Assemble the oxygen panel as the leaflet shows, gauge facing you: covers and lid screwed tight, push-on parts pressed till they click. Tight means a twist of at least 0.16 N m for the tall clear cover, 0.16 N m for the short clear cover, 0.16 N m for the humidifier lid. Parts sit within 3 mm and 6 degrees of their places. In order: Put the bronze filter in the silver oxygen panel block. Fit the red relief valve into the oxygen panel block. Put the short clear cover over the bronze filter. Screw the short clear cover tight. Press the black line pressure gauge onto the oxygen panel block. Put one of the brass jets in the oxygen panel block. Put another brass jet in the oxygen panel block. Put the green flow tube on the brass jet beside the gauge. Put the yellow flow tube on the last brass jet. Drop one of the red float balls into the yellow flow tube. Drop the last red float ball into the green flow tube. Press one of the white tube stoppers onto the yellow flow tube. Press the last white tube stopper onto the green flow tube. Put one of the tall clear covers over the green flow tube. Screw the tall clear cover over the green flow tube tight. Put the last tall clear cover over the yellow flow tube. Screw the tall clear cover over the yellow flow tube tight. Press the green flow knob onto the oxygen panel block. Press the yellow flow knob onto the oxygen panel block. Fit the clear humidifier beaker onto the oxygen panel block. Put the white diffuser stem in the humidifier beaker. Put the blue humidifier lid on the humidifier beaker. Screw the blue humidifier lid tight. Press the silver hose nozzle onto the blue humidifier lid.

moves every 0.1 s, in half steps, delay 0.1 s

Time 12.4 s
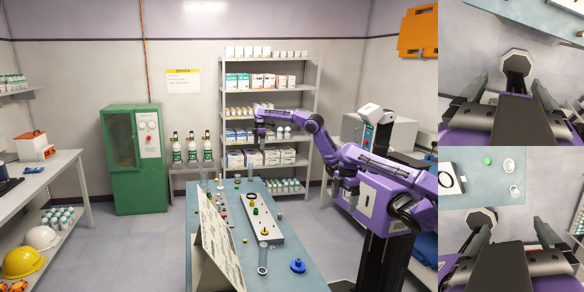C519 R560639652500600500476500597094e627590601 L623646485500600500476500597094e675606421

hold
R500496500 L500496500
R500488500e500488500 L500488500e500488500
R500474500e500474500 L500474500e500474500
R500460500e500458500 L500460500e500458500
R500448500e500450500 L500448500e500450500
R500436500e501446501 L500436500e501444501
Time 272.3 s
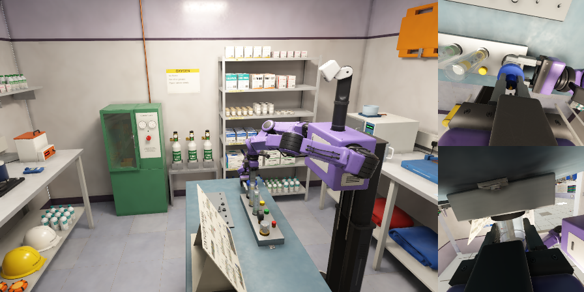C519 R542682580513515402599500513051e580614672 L542667584500600500492500600023e572588510

L497502500500626500500e489542483
L497502500500640500500e489546486
L499502501500644500500
L499500501500644500500e492550489
L499500501500644500500
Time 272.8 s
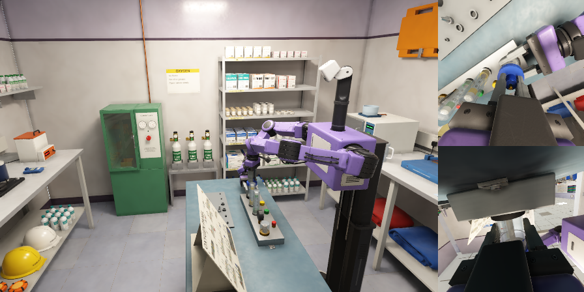C519 R542682580513515402599500513051e580614672 L542668584500600500574500567023e570597506

L499500501500644500500e496546490
L499500501500644500500
L499500501500644500500e497544494
L499500501500644500500
L499500501500644500500e501548496
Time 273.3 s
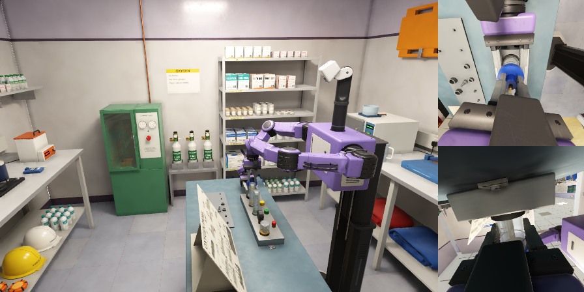C519 R542682580513515402599500513051e580615672 L542668584500600500598500480023e569605505

L499500501500644500500
L499500501500644500500e503542503
L500500500500644500500
L500500500500644500500e504540501
L500500500500644500500
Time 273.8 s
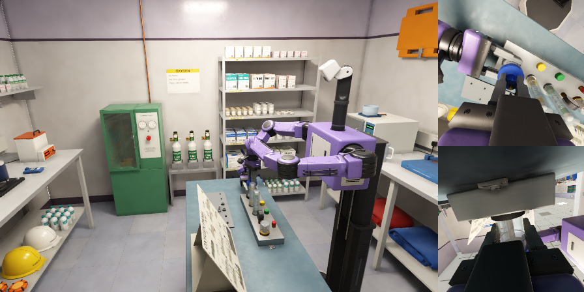C519 R542682580513515402599500513051e580614672 L542668584500600500521500402023e570615505

L500500500500644500500e507540504
L500500500500644500500
L500500500500644500500e508538509
L500500500500644500500
L500500500500636500500e510538510
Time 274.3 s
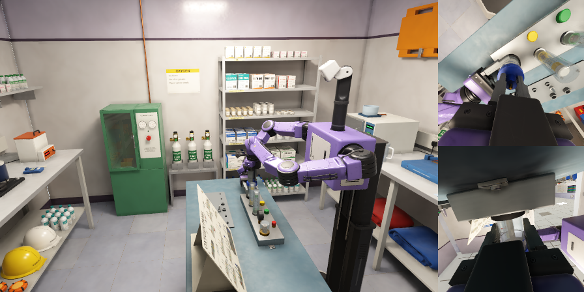C519 R542682580513515402599500513051e580614672 L542668584500600500434500425023e571621506

L499500499500598500500
hold
L499500499500518500500
hold
hold
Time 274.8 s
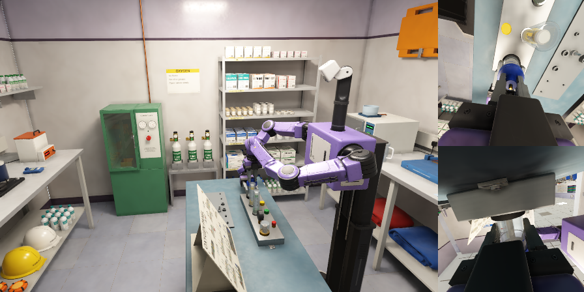C519 R542682580513515402599500513051e580614672 L542668584500600500402500480023e572626507

hold
L499500499500500500512
hold
hold
hold
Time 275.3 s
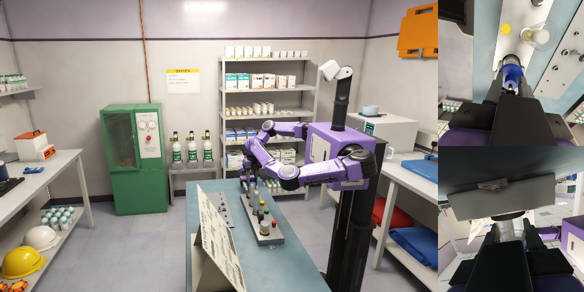C519 R542682580513515402599500513051e580614672 L542668584500600500402500480035e572626507

L499502501500474500500
L499502501500430500500e494482497
L500500500500388500500e492474497
L499498499500364500500
L500500500501358499500e492466494
L499500499500356500500e493468496
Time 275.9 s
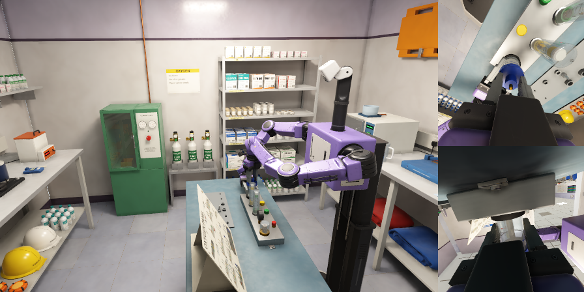C519 R542682580513515402599500513051e580614672 L542668584500600500424500435035e571622506

L500500500501356499500
L499500499500356500500e493462499
L497500500500356500500e494462500
L497500500500356500500
L499500501501356499500e497464497
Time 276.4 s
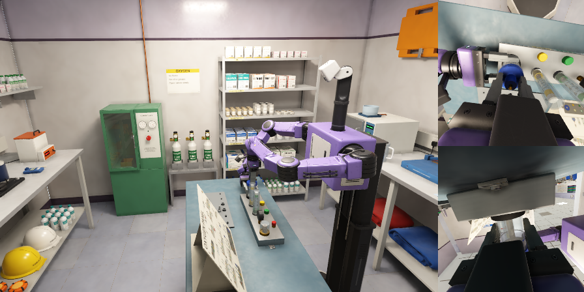C519 R542682580513515402599500513051e580614672 L542668584500600500518500402035e570614505

L500500500501356499500
L500500500501356499500e499464501
L499500499499356499500
L499500499499358499500e501466504
L499500499500356500500
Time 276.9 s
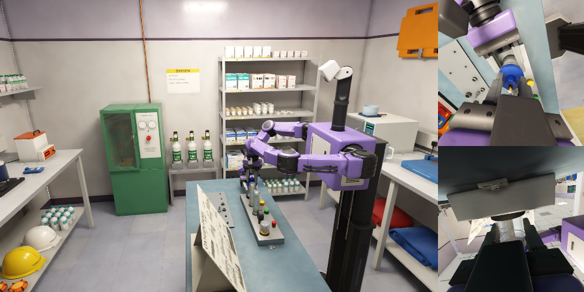C519 R542682580513515402599500513051e580614672 L542668584500600500594500467035e569606505

L500500500500356500500e503462509
L500500500500356500500
L497500500501356499500e506460509
L497498500501356499500
L497500500501356499500e508460511
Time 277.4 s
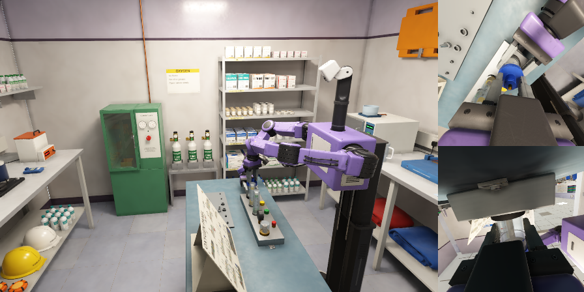C519 R542682580513515402599500513051e580614672 L542668584500600500576500565035e570597507

L500500500500358500500
L500500500500382500500e510466513
L499500499500426500500
hold
hold
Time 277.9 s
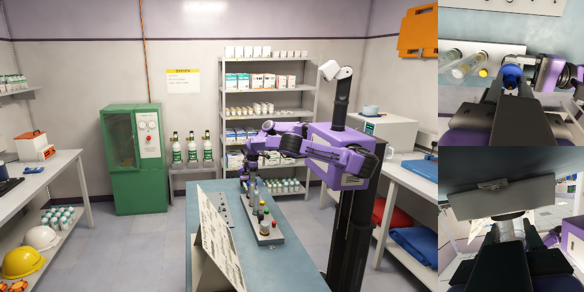C519 R542682580513515402599500513051e580614672 L542668584500600500492500600035e572589509

L500500500500500500465
hold
hold
hold
L500500500500526500500
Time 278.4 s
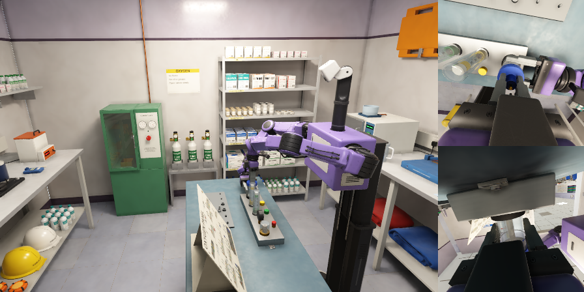C519 R542682580513515402599500513051e580614672 L542668584500600500491500600023e572589509

L500500500500570500500e493524490
L500500500500612500500
L500500500500634500500e489544483
L500500500500642500500
L500500500500644500500e490548490
